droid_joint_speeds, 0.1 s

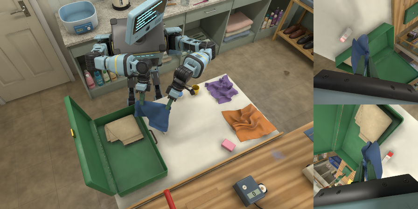R joints 151 6 -93 75 -91 96 -2, 598 -19 277, 44 -17 -88, -82 33 -47, 9. L joints 148 31 -96 75 -66 70 108, 651 119 278, 33 -42 -84, 81 -33 48, 8. Torso joints 321. Base. Camera 1315 9 1240, -58 4 -81, 11 99 -3

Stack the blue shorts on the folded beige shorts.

[0.00, -0.01, 0.00, -0.02, 0.00, 0.00, -0.01, 0.95, -0.01, 0.00, 0.00, -0.01, 0.00, 0.00, -0.01, 0.95, 0.000, -0.061, -0.103, 0.01]
